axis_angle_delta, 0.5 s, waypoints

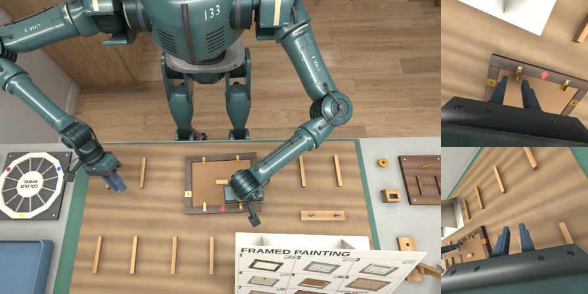R 471 -257 105, 52 31 -80, -13 -89 -43, 20. L 501 136 64, 0 0 -100, 10 -99 0, 30. Base. Camera 642 111 923, -35 -5 -94, -1 100 -5

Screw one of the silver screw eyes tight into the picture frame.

right position: 0.0 0.0 0.1
left position: -3.3 7.3 2.7; rotation: 0.00 0.01 1.00 30.4
base: 0.0 0.0 0.0
